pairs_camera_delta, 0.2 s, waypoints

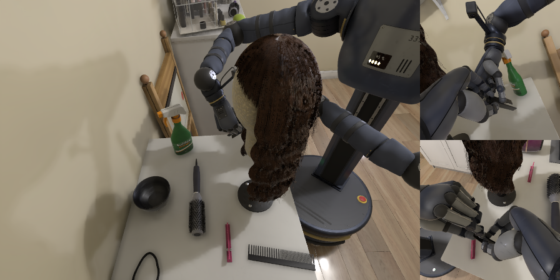R 121 -44 767, 61 31 73, 5 90 -43, 2, tips 15 34 125, 16 57 126, 7 45 64, -10 43 58, -22 41 52. L 145 -57 753, -63 46 62, 76 22 61, 3, tips 15 -33 124, 16 -60 125, 6 -44 73, -10 -41 65, -21 -39 58. Camera 659, -8 -69 -72

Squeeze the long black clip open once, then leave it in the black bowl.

R: position x=+0 y=+0 z=+0 grip=-2 thumb thumb_x=+1 thumb_y=+7 thumb_z=-2 index index_x=+1 index_y=-8 index_z=-2 middle middle_x=+0 middle_y=+0 middle_z=-1 ring ring_x=+0 ring_y=+0 ring_z=+0 little little_x=+1 little_y=-1 little_z=-1 | L: position x=+1 y=+1 z=+1 grip=-3 thumb thumb_x=+1 thumb_y=-13 thumb_z=-5 index index_x=+2 index_y=+14 index_z=-5 middle middle_x=+0 middle_y=+0 middle_z=-3 ring ring_x=+0 ring_y=+0 ring_z=-3 little little_x=+1 little_y=-1 little_z=-2
